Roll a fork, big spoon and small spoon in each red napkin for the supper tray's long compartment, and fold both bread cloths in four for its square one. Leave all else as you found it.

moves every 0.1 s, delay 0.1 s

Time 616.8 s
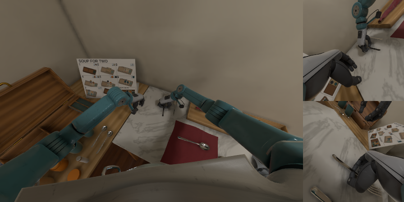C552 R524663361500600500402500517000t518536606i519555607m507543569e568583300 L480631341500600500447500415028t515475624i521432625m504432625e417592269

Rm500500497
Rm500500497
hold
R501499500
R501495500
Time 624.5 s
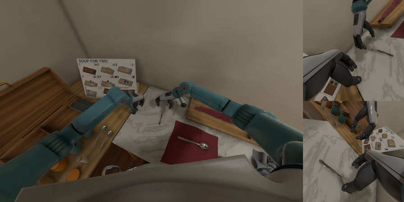C552 R522643351500600500404500528064t515506625i521585626m504586625e591581294 L480631341500600500447500415028t515475624i521432625m504432625e417592269

R498506496t500503500i500495500m500495500
R498506496t500508500i500495500m500495500
R498506496t500503500i500495500m500495500
R499506496t500508500i500495500m500495500
R499506496t500504500i500495500m500495500
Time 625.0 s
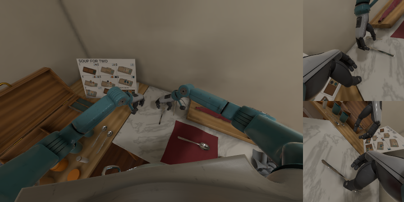C552 R521646348500600500404500528048t515515625i521578626m504578625e591582292 L480631341500600500447500415028t515475624i521432625m504432625e417592269

R499506496t500504500i500494500m500495500
R498506496t500505500i500495500m500495500
R498506497i500494500m500495500
R498506497t500505500m500495500
R499506497t500505500i500496500m500495500
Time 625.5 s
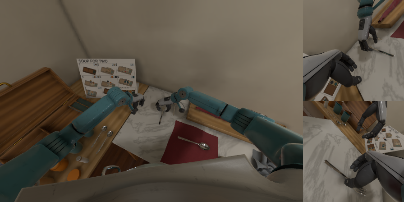C552 R520649346500600500404500528034t515522625i521570626m504570625e590584291 L480631341500600500447500415028t515475624i521432625m504432625e417592269

R499508497t500506500
R499509497500500501500t500506500i500497500m500497500
R499510497t500505499i500496499m500498499
R500510498t500502500i500498500m500498500
R500509499501500501500t500501500
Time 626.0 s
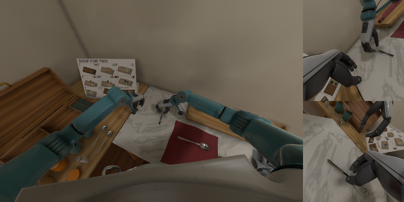C552 R519654345499600500404499528020t516529625i521564625m504565625e589586290 L480631341500600500447500415028t515475624i521432625m504432625e417592269

R499508500
R499507500
R500505500
R501503500
R500502500
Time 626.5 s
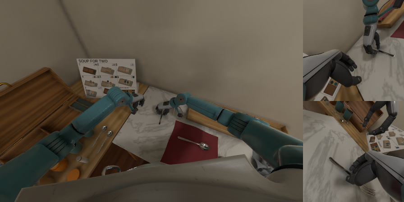C552 R519658345498600501404498528019t516530625i521564626m504564625e588587289 L480631341500600500447500415028t515475624i521432625m504432625e417592269

hold
hold
R501502500500500501500t499503500i500497500m500497500
R501502499500500503500t500504499i500497499m500499499
R501502499501500503500t500509498i500494499m500497499
R500502500501500503500t501513497i500493498m500497499
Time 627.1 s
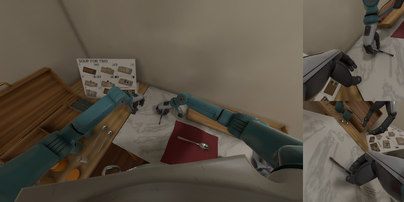C552 R519658345496600501404496528016t515530625i521562625m504562625e588588289 L480631341500600500447500415028t515475624i521432625m504432625e417592269

R500502500t501511497
Ri500496499m500498500
Ri500495498m500498499
R500501500m500498500
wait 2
R500499500t500505499
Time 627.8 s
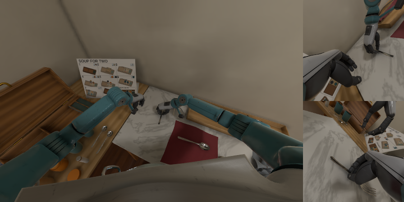C552 R519658345494600502404493528004t516539623i521557624m504558625e589588288 L480631341500600500447500415028t515475624i521432625m504432625e417592269

R500497500
R500494500
R500493500t501506498m500498499
R500492500t500501500i500500501m500499500
R500492500t500501500i500500501
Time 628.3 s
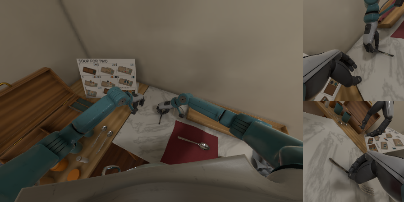C552 R519656344494600502404494528000t516542622i521554623m504557624e590588288 L480631341500600500447500415028t515475624i521432625m504432625e417592269

R500491500t499495502i500504502m500500501
R500492500t499499502i500499502m500497501
Rt500500502i500498501m500496501
Rt500503501i500495500m500495500
Rt500502499m500499499
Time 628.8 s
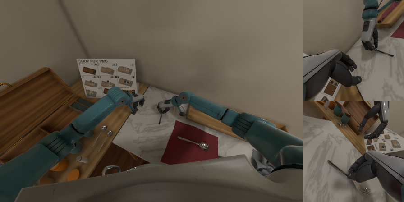C552 R519652344494600502404494528000t515540625i521554626m504554626e591586288 L480631341500600500447500415028t515475624i521432625m504432625e417592269

Rt501507498i500494499m500498499
Rt501510496i499492497m500497498
Rt501511496i499492497
Rt501508497i499496498m500497499
Rt501495502i500511503m500494494
Rt500476504i500526504m501487475
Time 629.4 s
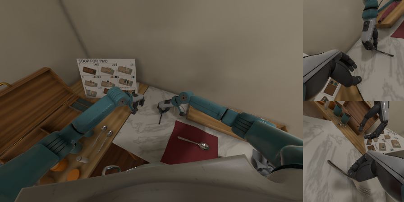C552 R519652344494600502404494528000t514543624i521552626m504551624e591586288 L480631341500600500447500415028t515475624i521432625m504432625e417592269

Rt499460503i498545500m502490459
Rt497454498i496538497m501498462
Rt501466496i495523496
Rt501480496i496513496
Rm500501496
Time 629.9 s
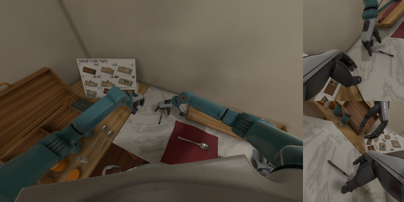C552 R519652344494600502404493528058t513497625i517597626m506541579e591586288 L480631341500600500447500415028t515475624i521432625m504432625e417592269

Rm500502496
hold
Rt501500500
Rt500501500
Rt500503501i500498501
R500501501500500499500
R500502501t500504501i500496501
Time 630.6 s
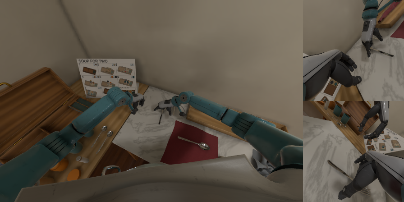C552 R519652344494600502404493528070t515489623i515604624m506544574e591586288 L480631341500600500447500415028t515475624i521432625m504432625e417592269

Rt500507501i500497501
R500501500t500502500
R500501500499500499500t500501500i500497500
R500502501t500503501i500493501m500500498
R499502501500500499500t500504500i500498500m501500500
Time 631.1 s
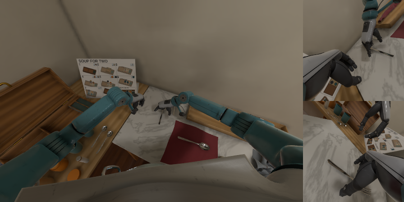C552 R519653345495600501404495528062t515494624i515599626m506544574e591586289 L480631341500600500447500415028t515475624i521432625m504432625e417592269

Rt500504500i500497500m500500501
R500501500500500499500i500498499
R500501501t500503499
R500502501t500504500i500497500
R500501500500499499500i500495497
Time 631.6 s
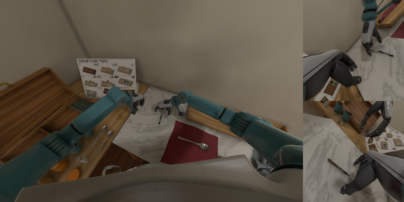C552 R519654345497600501404497528054t515500625i515593625m506544574e590586289 L480631341500600500447500415028t515475624i521432625m504432625e417592269

R500501500t500505497i500494496
R499501501t500504495i500494492
R499502501499500499500t500505493i500496493
Rt500503494i500496493
R500501500t500505491i500497494
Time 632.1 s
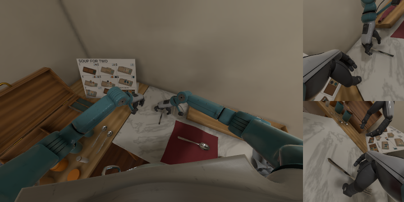C552 R519655345498600500404498527041t516508619i515584617m506544575e588586290 L480631341500600500447500415028t515475624i521432625m504432625e417592269

R500501500500500499500t500503499i500498500m500500499
R500502501t500501497i500500498m500499500
Rt500505493i500496494
R500501501t500504492i500497493
R500502500500500499500t500504494i501496496
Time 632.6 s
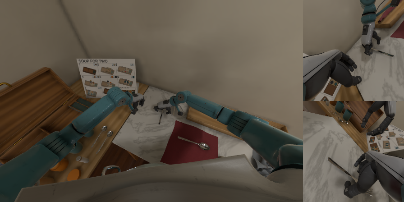C552 R519656346499600500404499527032t516514610i516579610m506543574e588587290 L480631341500600500447500415028t515475624i521432625m504432625e417592269

R500503500t500503498i500496499
R500504500t501504499i501495500
R500504500t501505500i501495500
R500504500t501505500i501495500
R500504500i500495500
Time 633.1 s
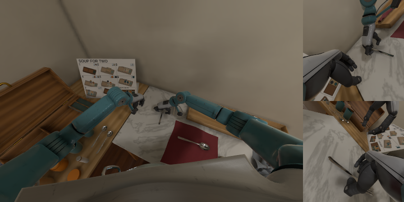C552 R519657346500600500404500527024t516519606i517573608m506543575e587587290 L480631341500600500447500415028t515475624i521432625m504432625e417592269

R500504500t500507500i500495500
R500504500t500503500i500499500
R500505500t500500499i501497499m500501498
R500505500t501500500i500496500m500501500
R500505500t500503500i500495500
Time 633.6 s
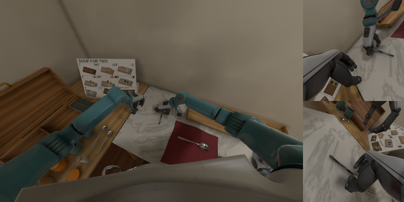C552 R519659346500600500404500527016t517525607i517568608m506543574e586588290 L480631341500600500447500415028t515475624i521432625m504432625e417592269

R500505500t500504500
R500505500t500504500i500498500
R500505500t500504500
R500505500t500500499i500498499m500500499
R500504500t501500500i500499500m500500501
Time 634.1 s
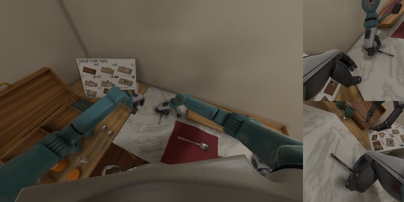C552 R519662346500600500404500527009t517530607i518564608m506544574e584589290 L480631341500600500447500415028t515475624i521432625m504432625e417592269

R500502500m500500501
Rt500502499i500497499m500500499
Rt500503499m500500497
Rt500503499
Rt500500501i500502501m500500502
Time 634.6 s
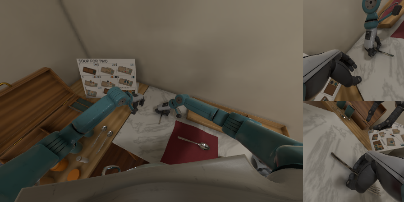C552 R519663346500600500404500527006t518531605i518561607m506543572e584589290 L480631341500600500447500415028t515475624i521432625m504432625e417592269

Rt500503501i500497501
Rt500504501
Ri500496501
Rt500503500i501496501
Rt500502500i501495501
Rt500502500i501495500
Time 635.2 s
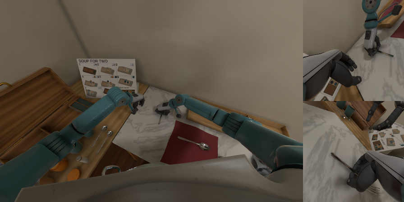C552 R519663346500600500404500527000t518535607i518558608m506543574e584589290 L480631341500600500447500415028t515475624i521432625m504432625e417592269

Rt500498499i500499499
Rt500501498i500498498m500500498
Rm500500497
Rt500504498i500497499m500500497
Rm500500497
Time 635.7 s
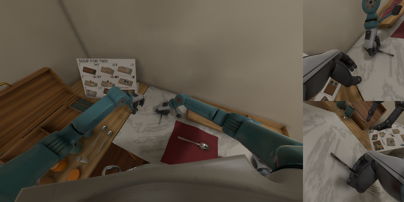C552 R519663346500600500404500527000t518535606i519555607m506543573e584589290 L480631341500600500447500415028t515475624i521432625m504432625e417592269

Rm500500497
Rm500500497
Rm500500497
Rm500500497
hold
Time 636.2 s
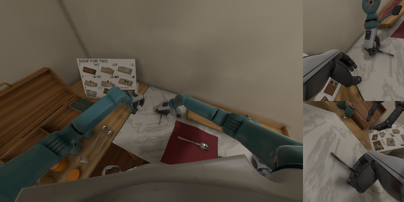C552 R519663346500600500404500527000t518536606i519555607m506544568e584589290 L480631341500600500447500415028t515475624i521432625m504432625e417592269

Rm500501497
hold
hold
R500500500
R500499499
R500497498
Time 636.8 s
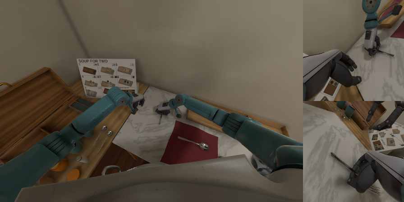C552 R519663346500600500404500527000t517536606i519555607m506545564e584589290 L480631341500600500447500415028t515475624i521432625m504432625e417592269

R498496497500501500500
R496497494
R494498490500502500500
R494499488500503500500
R493499487500504501500
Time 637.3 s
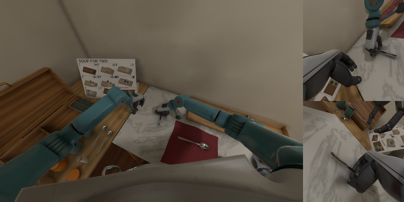C552 R517661342500600500404500529000t517536606i519555608m506545564e586589288 L480631341500600500447500415028t515475624i521432625m504432625e417592269

R493500486500503501500
R493500486500503500500
R493499486500504500500
R493500487500505500500
R493500488500506500500
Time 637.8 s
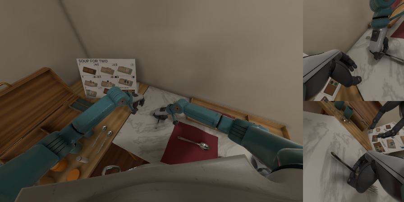C552 R514661335500600500407500536000t517536606i519555608m506545564e589591284 L480631341500600500447500415028t515475624i521432625m504432625e417592269

R494500490500507500500
R495499493500509500500
R496499495500511500500
R496500495500511500500
R496500495500511500500
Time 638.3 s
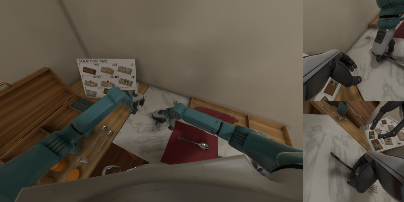C552 R511661331500600500414500551000t517536606i519555608m506545564e589595279 L480631341500600500447500415028t515475624i521432625m504432625e417592269

R496500495500512500500
R497500494500512500500
R497500494500511500500
R496500495500511500500
R496500495500512500500
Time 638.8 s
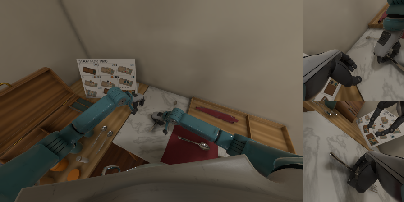C552 R509661328500600500426500567000t517536605i519555608m506545564e587600272 L480631341500600500447500415028t515475624i521432625m504432625e417592269

R496500495500512500500t501502500i500496499
R496500495501511499500e492507489
R496500495501511499500
R496500495500511500500t501504499i501496498
R496500494500512500500
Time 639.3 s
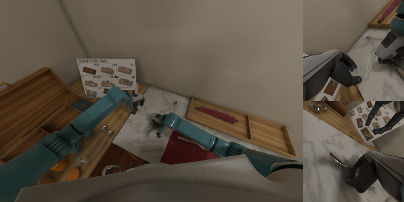C552 R507661325500600500442500582000t518535607i519554608m506545564e582604266 L480631341500600500447500415028t515475624i521432625m504432625e417592269

R497500495500512500500
R496500494500511500500
R497500495500511500500
R497500495500511500500
R497500495500512500500
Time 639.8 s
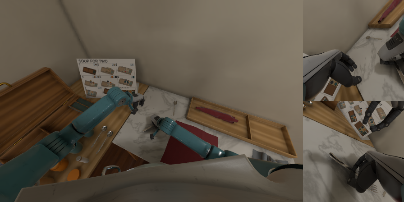C552 R506661322499600500461500592000t518536607i519554608m506545564e576608259 L480631341500600500447500415028t515475624i521432625m504432625e417592269

R498500496500512499500
R499500496500511499500
R500500497500511500500e491503494
R500500496500511500500e495501499
R499500496500512500500e495500501
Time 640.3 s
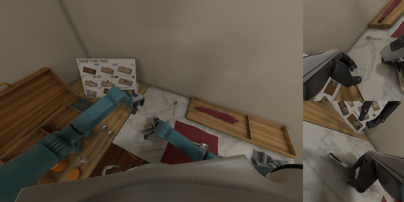C552 R505661320500600499481500598000t518536607i519554608m506545564e570610253 L480631341500600500447500415028t515475624i521432625m504432625e417592269

R499500497501512499500
R500500496500511499500
R499500496500511500500
R500500497500512500500
R500500496500512500500
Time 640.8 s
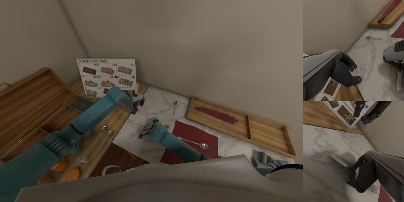C552 R505661318500600500505500600000t518536607i519554608m506545564e564611251 L480631341500600500447500415028t515475624i521432625m504432625e417592269

R499500496500511500500
R499500496500511500500
R500500496500511499500
R500500496500511499500
R500500496500511500500
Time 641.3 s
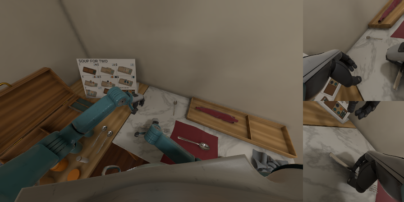C552 R505661316500600500523500597000t518536607i519554608m506545564e558611248 L480631341500600500447500415028t515475624i521432625m504432625e417592269

R501500496500510500500
R502500497500508500500
R504500496500506500500
R506500496500504500500
R507500496500503500500e506501499
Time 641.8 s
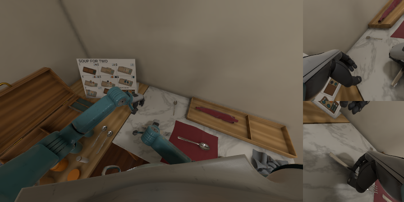C552 R506661314500600500538500592000t518536607i519554608m506545564e554611244 L480631341500600500447500415028t515475624i521432625m504432625e417592269

R507500496e509501502
R505500497500501500500e509500503
R504500498e507500504
Re505500504
hold
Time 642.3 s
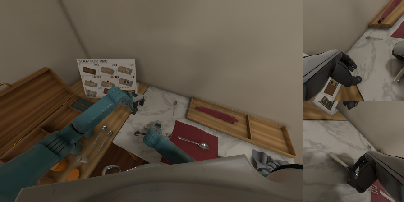C552 R509661313500600500540500592000t518536607i519554608m506545564e558611245 L480631341500600500447500415028t515475624i521432625m504432625e417592269

hold
R501500499500501500500
R502500499
R503500497500501500500
R504500496500501500500
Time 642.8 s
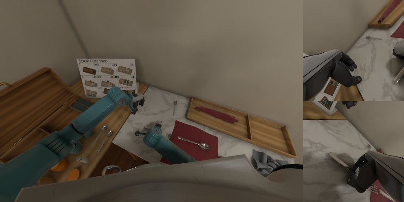C552 R509661312500600500541500591000t518536607i519554608m506545564e558611246 L480631341500600500447500415028t515475624i521432625m504432625e417592269

R505500495500502500500
R505500496
R506500496500502500500
R507500496
R507500495
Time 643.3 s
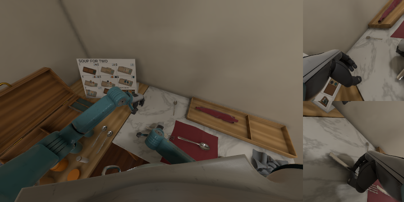C552 R512661310500600500544500590000t518536607i519554608m506545564e560611243 L480631341500600500447500415028t515475624i521432625m504432625e417592269

R508500495
R508500496
R508500496
R508500496500501499500
R508500496
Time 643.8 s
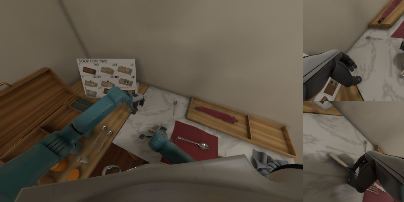C552 R516661308500600500544500590000t518536607i519554608m506545564e564611241 L480631341500600500447500415028t515475624i521432625m504432625e417592269

R508500496
R508500496
R508500496
R508500496500501500500
R506500497
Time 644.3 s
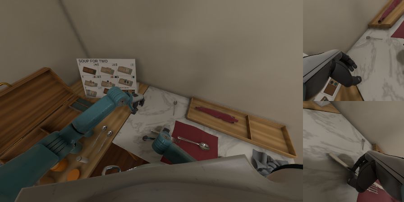C552 R521661305500600500545500589000t518536607i519554608m506545564e567611238 L480631341500600500447500415028t515475624i521432625m504432625e417592269

R503500498
hold
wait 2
R501500500
R502500499e505500503
R504500498e509499504
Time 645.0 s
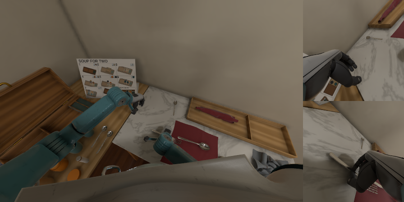C552 R522661305500600500546500589000t518536607i519554608m506545564e569611237 L480631341500600500447500415028t515475624i521432625m504432625e417592269

R506500498e510499503
R507500497e510498500
R508500496
R508499496
R508500496
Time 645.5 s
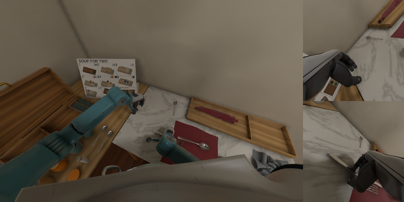C552 R525661303500600500546500589000t518536607i519554608m506545564e573610238 L480631341500600500447500415028t515475624i521432625m504432625e417592269

R509500496
R509499497
R509500496
R510500495
R510500495
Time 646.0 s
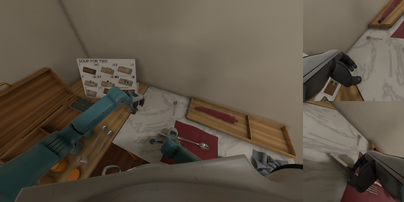C552 R530661301500600500545500589000t518536607i519554608m506545564e578609236 L480631341500600500447500415028t515475624i521432625m504432625e417592269

R511500496
R511500495
R510499495500499500500
R510500495
R510500495
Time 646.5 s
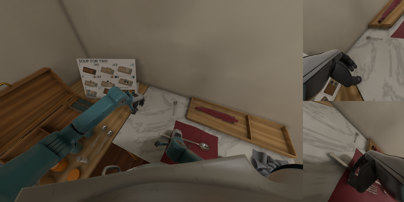C552 R535661299500600500545500589000t518536607i519554608m506545564e583607233 L480631341500600500447500415028t515475624i521432625m504432625e417592269

R511500496
R511500496
R510500495
R510500495
R510500495
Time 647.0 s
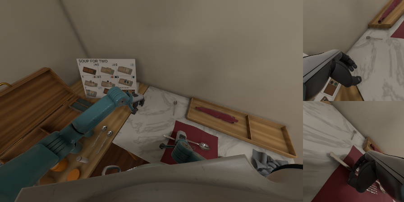C552 R541661296500600500545500589000t518536607i519554608m506545564e588605230 L480631341500600500447500415028t515475624i521432625m504432625e417592269

R511500495
R511500495e513494499
R511500495500499500500e513494499
R510500495e511494497
R510500496
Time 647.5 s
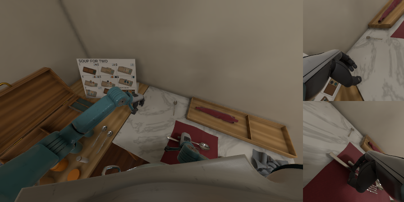C552 R547661294500600500544500590000t518536607i519554608m506545564e594602228 L480631341500600500447500415028t515475624i521432625m504432625e417592269

R510500496
R511500495
R510500495
R510500496
R509500497
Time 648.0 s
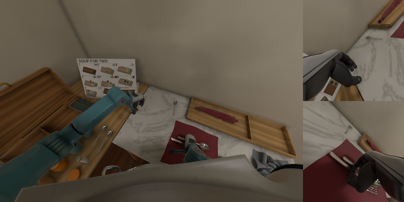C552 R552661291500600500544500590000t518536607i519554608m506545564e600599226 L480631341500600500447500415028t515475624i521432625m504432625e417592269

R508500497500499500500
R508500497
R508500497
R508500498
R507500498
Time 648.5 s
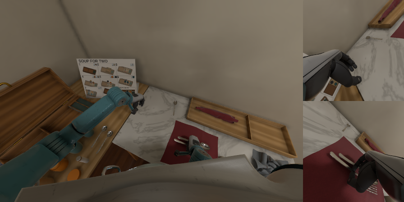C552 R557661290500600500543500590000t518536607i519554608m506545564e604595225 L480631341500600500447500415028t515475624i521432625m504432625e417592269

R507501497500499500500
R506501498
R504500499
R502500499
hold
